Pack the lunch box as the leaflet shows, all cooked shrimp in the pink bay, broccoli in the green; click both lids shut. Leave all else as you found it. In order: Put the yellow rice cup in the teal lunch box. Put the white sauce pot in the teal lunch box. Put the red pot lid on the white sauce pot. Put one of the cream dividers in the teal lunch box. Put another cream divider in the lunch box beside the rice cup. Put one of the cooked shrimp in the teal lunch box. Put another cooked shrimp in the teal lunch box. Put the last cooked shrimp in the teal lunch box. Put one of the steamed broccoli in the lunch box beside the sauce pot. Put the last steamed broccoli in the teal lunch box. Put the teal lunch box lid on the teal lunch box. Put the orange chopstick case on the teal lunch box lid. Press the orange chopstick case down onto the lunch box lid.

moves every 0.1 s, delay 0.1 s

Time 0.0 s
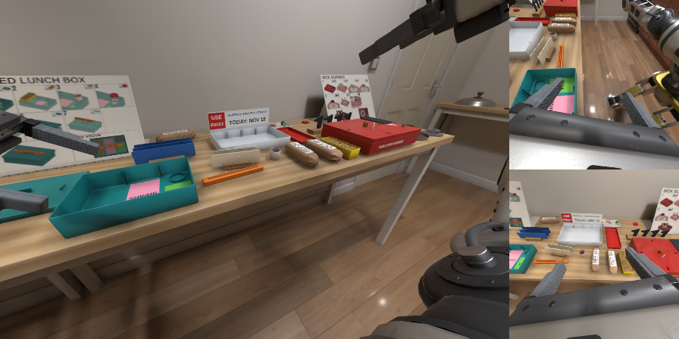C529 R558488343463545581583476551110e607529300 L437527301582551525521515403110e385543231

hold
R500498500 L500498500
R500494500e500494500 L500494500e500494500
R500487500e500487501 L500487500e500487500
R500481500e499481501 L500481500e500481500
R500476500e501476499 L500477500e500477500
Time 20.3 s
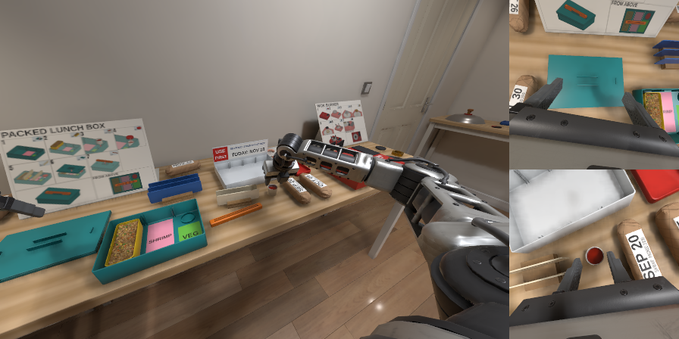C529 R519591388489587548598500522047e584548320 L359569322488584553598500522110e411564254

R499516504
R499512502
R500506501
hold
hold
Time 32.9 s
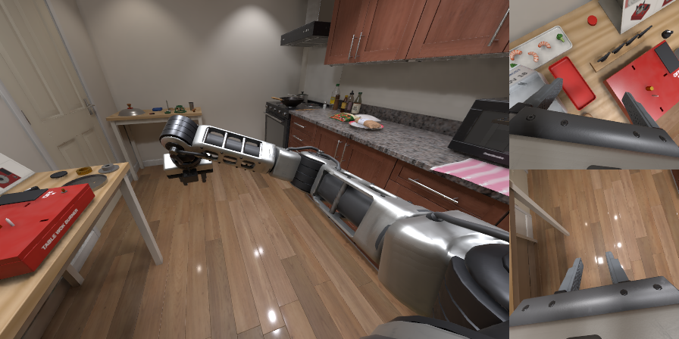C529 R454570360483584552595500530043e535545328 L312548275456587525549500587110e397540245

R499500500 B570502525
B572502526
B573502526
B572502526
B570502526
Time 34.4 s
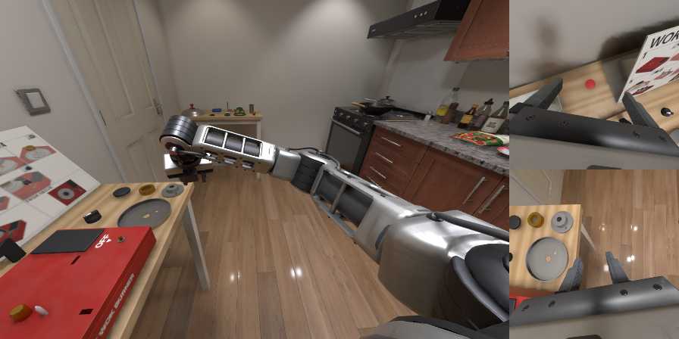C529 R454570360483584552595500530043e533545330 L312549275456587524549500587110e396540246

hold
hold
L501499499
hold
hold
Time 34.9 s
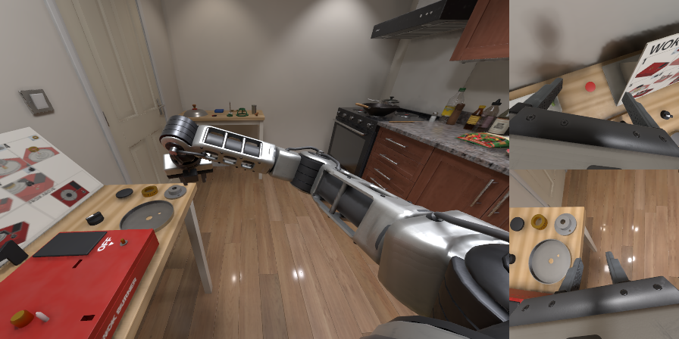C529 R454570360483584552595500530043e532545331 L312548275456587525549500587110e395540247

L501520501500500500460
L503541501500500500460
L503552502500501500460
L502550502500501500481
L503549502
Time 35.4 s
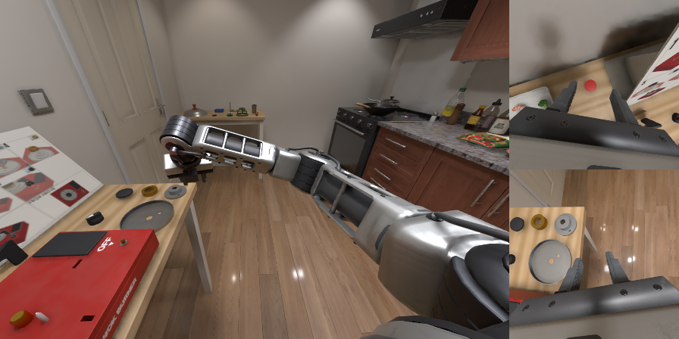C529 R454570360483584552595500530043e532545331 L313565275456587525549500587053e398551248

L503548501
L502541501
L502530501
L501516501
hold
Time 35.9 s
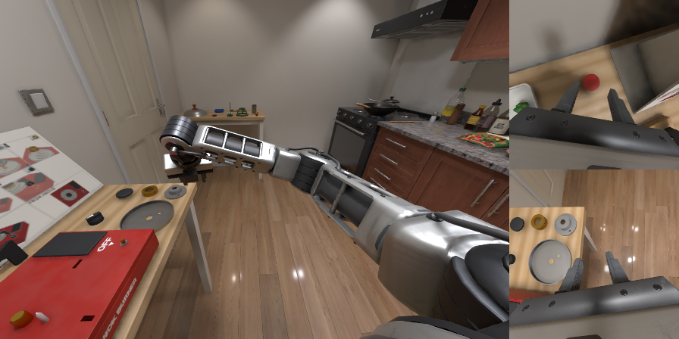C529 R454570360483584552595500530043e532545331 L314586276457587525549500587052e403564246

hold
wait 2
L492517502500501500500
L485533505
L486537505
L491528504
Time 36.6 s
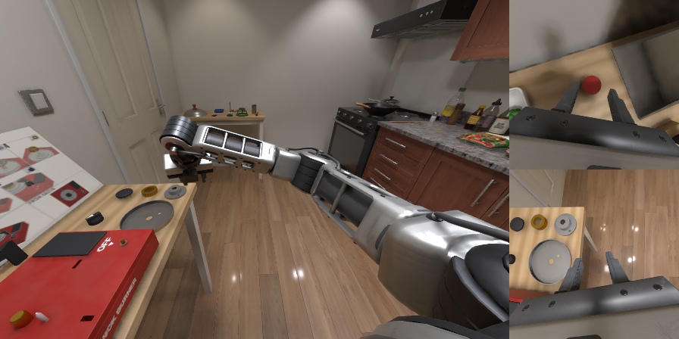C529 R454570360483584552595500530043e532545331 L311593277457587525550500586052e401565245

L495520503
L497513501
L498507501
hold
hold
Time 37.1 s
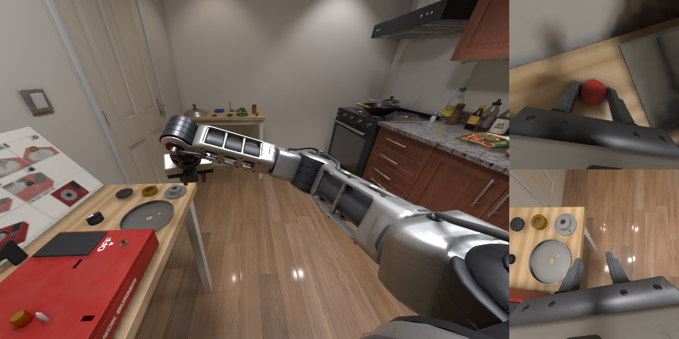C529 R454570360483584552595500530043e532545331 L308603278457587525550500587052e400565242

L500500500
L500500500500500500460
L500500500500500500460
L500500500500500500490
L500500500500500500490
L500500500500500500490
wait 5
L500480500
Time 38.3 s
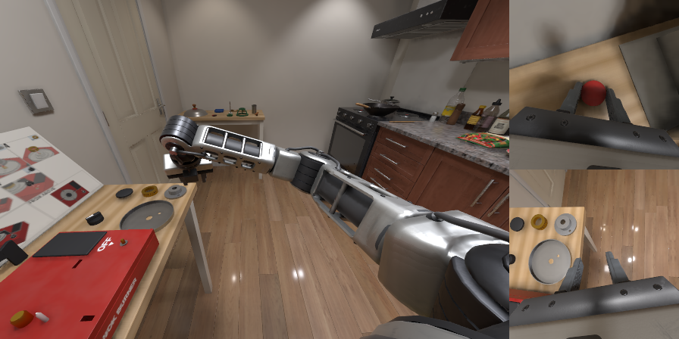C529 R454570360483584552595500530043e532545331 L308603278457587525550500587043e400565242

L500461500
L503452501500501500500
L507455503499503500500
L516458506499507500500
L526461509500512500500
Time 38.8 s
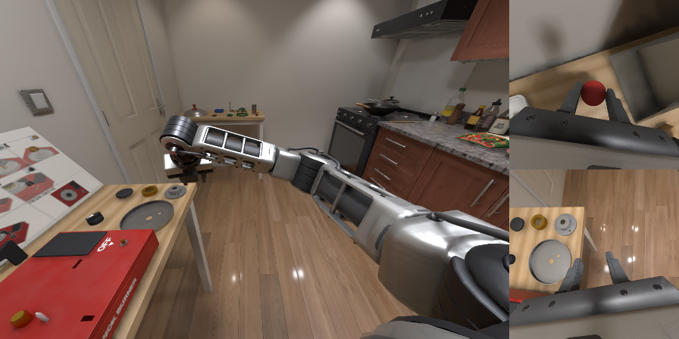C529 R454570360483584552595500530043e532545331 L309585279457587526552500586043e399559245

L535464512500516499500e511500511
L540466514500518499500
L543468515500519499500
L545469515500519500500
L546471516500519500500
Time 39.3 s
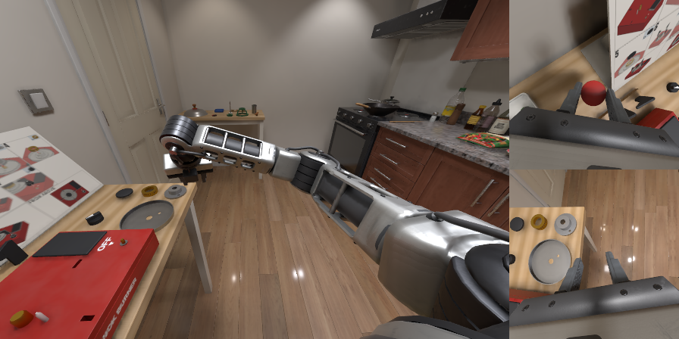C529 R454570360483584552595500530043e532545331 L325567284465587535571500570043e405558252

L547473516500519499500
L547475516500519499500e528480526
L547478516500518500500e544464537
L542483514499515500500e544462532
L531489509499511500500e532472519
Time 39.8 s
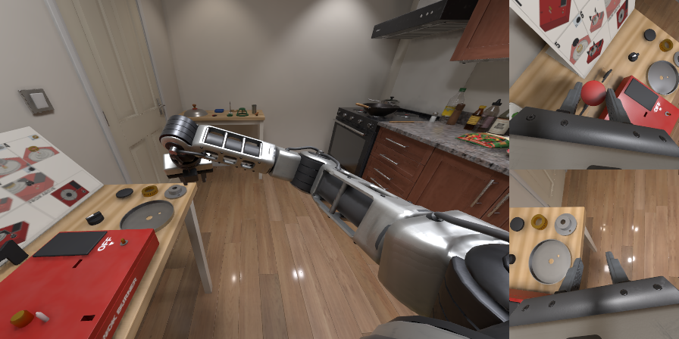C529 R454570360483584552595500530043e532545331 L352551293480586547592500539043e419550264

L515495504499506499500e515485508
hold
hold
L500500500
hold
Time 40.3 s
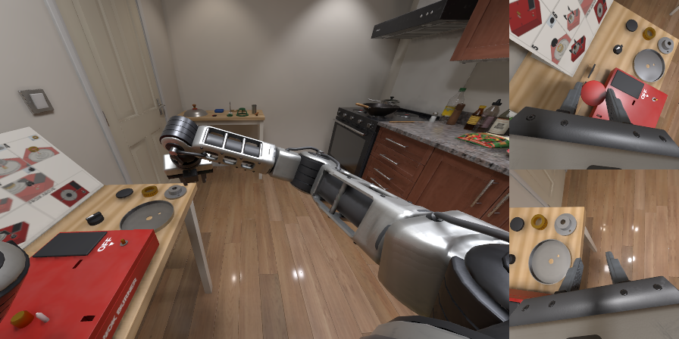C529 R454570360483584552595500530043e532545331 L361549295486587547595500530043e427542269

B499500504
B498500511
B497500519
B496500527
R499500499 L499500499 B494500535
B493500542
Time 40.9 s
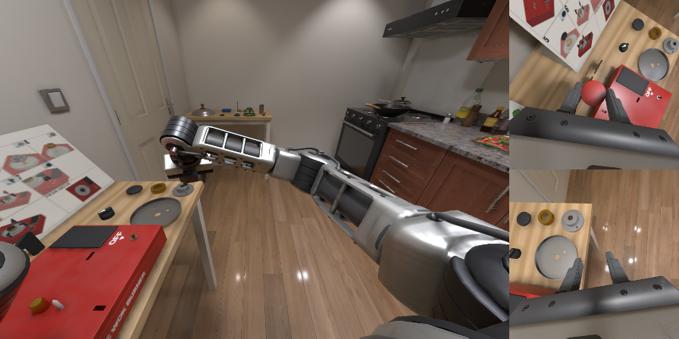C529 R454570360483584552595500530043e532545331 L361548295485587547595500530043e428543269

B492500549
R499500500 B491499555
B490499561
L500500499 B490499567
B489499572
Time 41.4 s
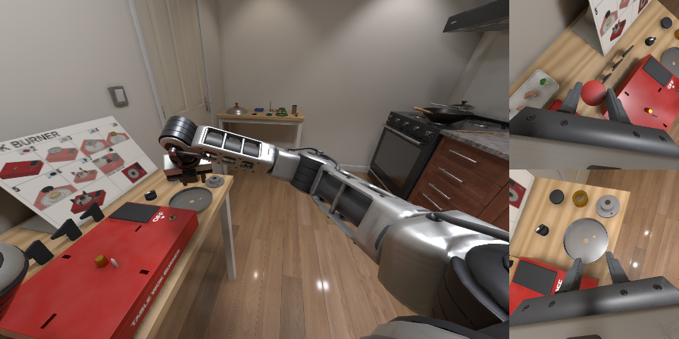C529 R454570360483584552595500530043e532545331 L360548295486587547595500530043e427542269

B488499575
B487499578
R500499499 B487499581
B487499584
B487499585
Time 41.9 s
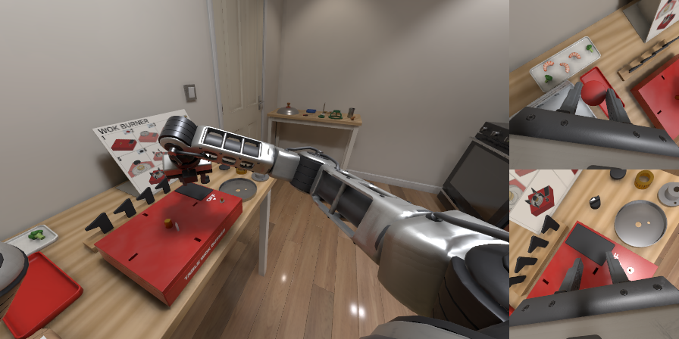C529 R454570360483584552595500530043e531545331 L360549295486587548595500530043e427543269

R500500500 L500500499 B487499585
B487499584
L500500500 B487499582
R500500500 B487499581
B488499578
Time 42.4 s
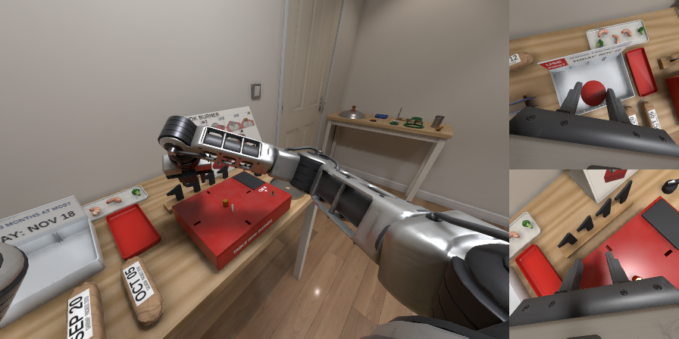C529 R454570360484584552595500530043e531545331 L360549295486587548595500530043e427543269

B488499575
B489500570
B490500566
B491500560
L500500501 B491499554
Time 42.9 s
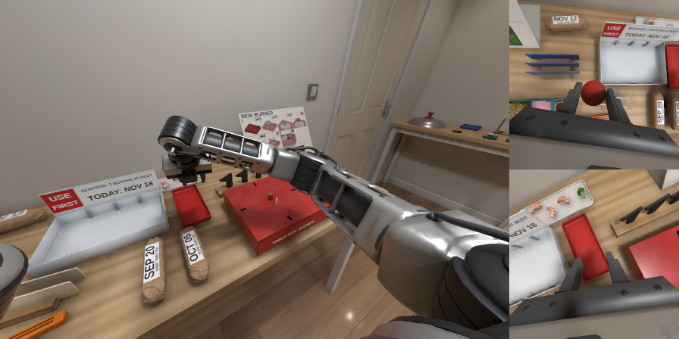C529 R453570360484584552595500530043e531545331 L360549295486587548595500530043e427543269

R501500500 B492499548
L501500501 B493500541
R501500501 B495500533
B496500526
R501500501 B497500518
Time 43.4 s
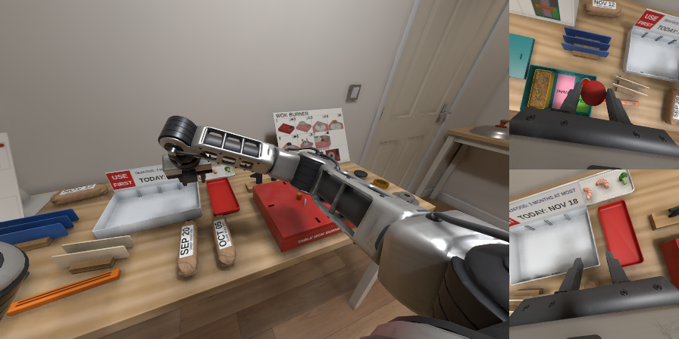C529 R454570360484584552595500530043e532545331 L361549295486587548595500530043e427543269

R501500501 L501500501 B498500510
R501500500
hold
hold
hold
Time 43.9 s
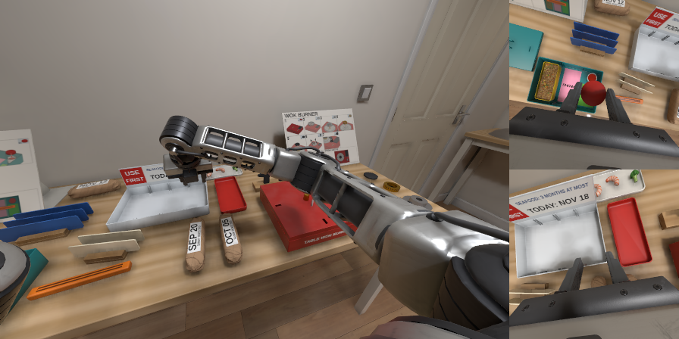C529 R454570360483584552595500530043e532545331 L361549295485587547595500530043e428543269

L500519501
L501539502
L501549503
L501547502
L501547502500501500500
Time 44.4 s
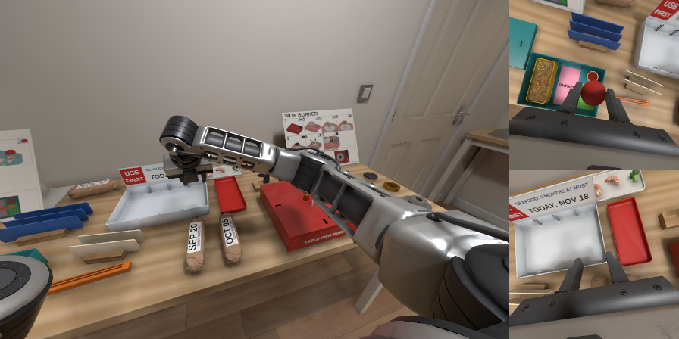C529 R454570360483584552595500530043e532545331 L361562296485587547595500530043e431550269

L500545502
L500538502
L501528501
L501515501
L500505500
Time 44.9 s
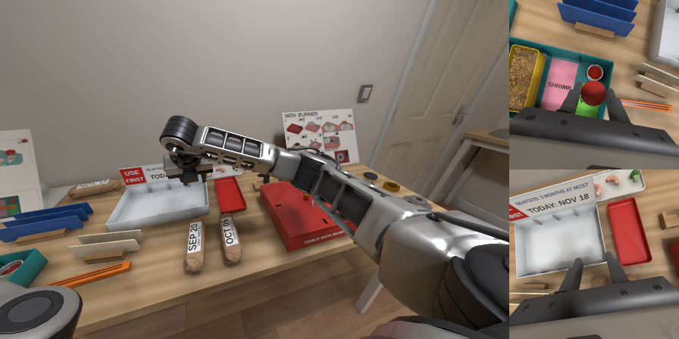C529 R454570360483584552595500530043e532545331 L361583297486587548596500529043e436561266

L500500500
hold
hold
L495502515495500499500
L491505529489500497500
L490507531487500496500
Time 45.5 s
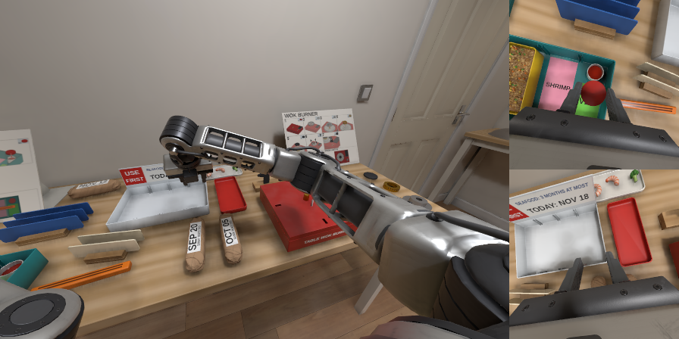C529 R454570360483584552595500530043e532545331 L360585300487588545596500529043e435561266

L492509524490500497500
L495513514495500499500
L498516505
L500515500500499500500
L500510499
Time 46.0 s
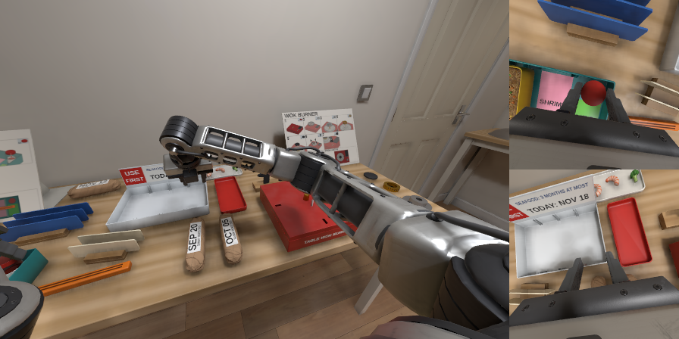C529 R454570360483584552595500530043e532545331 L357591310490594532596500529043e427557265

L501505498
L501503496
L501503497505500501500
L500503498510500503500
L501505499512500504500e513517497
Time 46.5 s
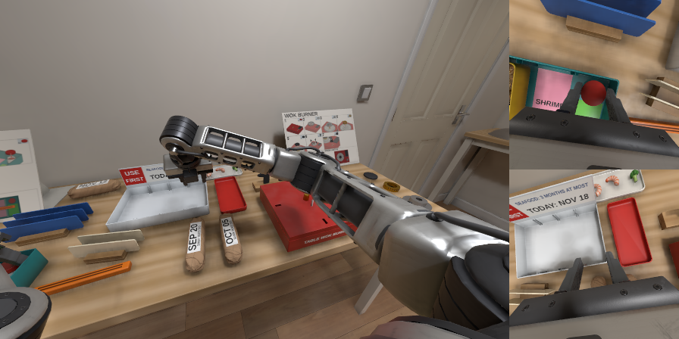C529 R454570360483584552595500530043e532545331 L357594309490593534596500529043e429559265

L500505500511500504500e509519494
L500503501507500502500e504513495
hold
hold
hold
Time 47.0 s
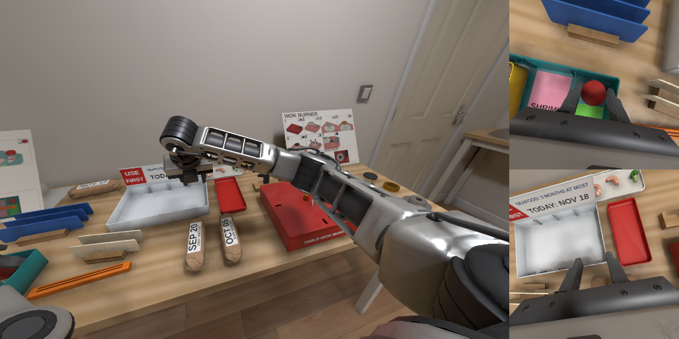C529 R454570360483584552595500530043e532545331 L358595309485586548596500529043e433566263

L500507500
L500512500e499508496
L500516500e499511494
L500520500e499512493
L500521500
hold
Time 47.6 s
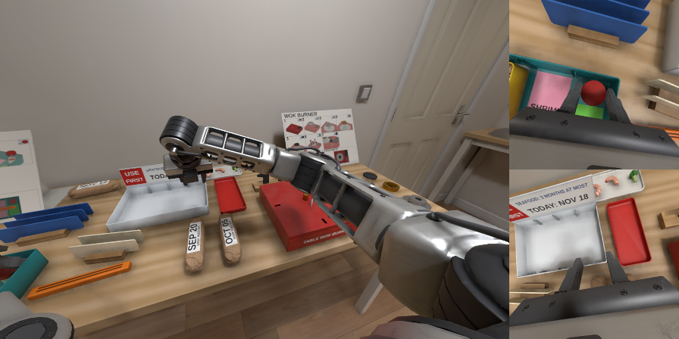C529 R454570360483584552595500530043e531545332 L357596309484585550596501529044e432568262

hold
L500510500e497505496
L500502500e494505495
L501500500e495503497
hold
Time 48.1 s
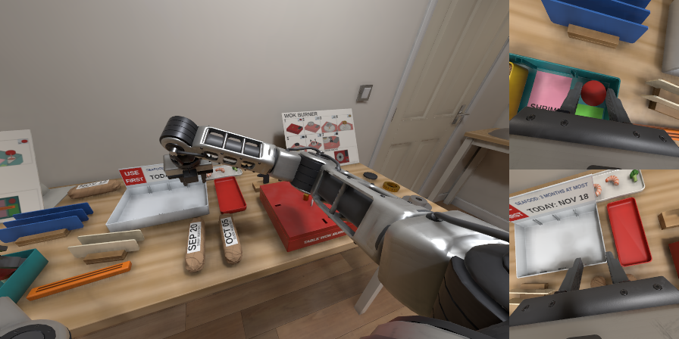C529 R454570360483584552595500530043e532545331 L357596309485586549596500529044e431570261

hold
hold
R500500500500500500495 L500501500500500500510
L500501500500500500505
L500500500
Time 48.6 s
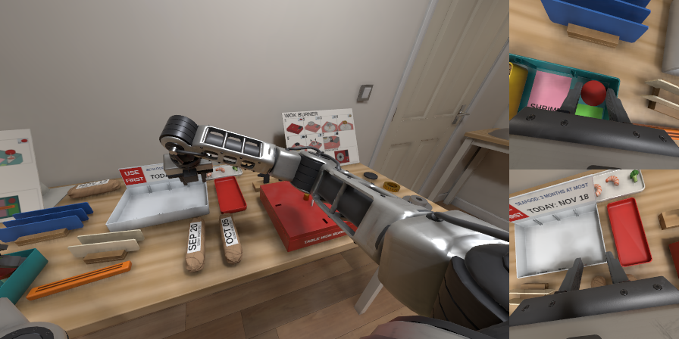C529 R454570360483584552595500530041e532545331 L358595309485586548596500529049e431570261

R500500500500500500495
hold
R500500500500500500495
hold
R500500500500500500495
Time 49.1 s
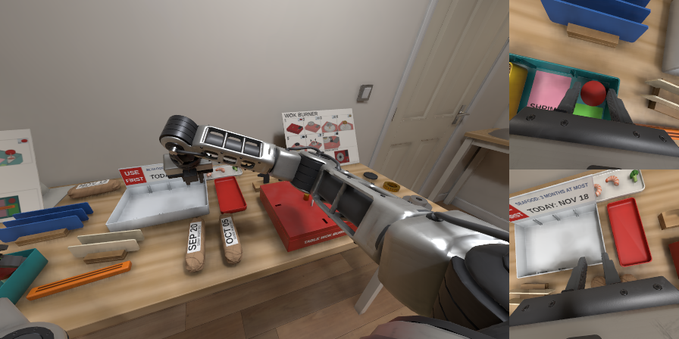C529 R454570360483584552595500530028e532545331 L358596309485586548596500529049e431570261

hold
R500500500500500500495
hold
hold
R498501499500499500500 L500498500
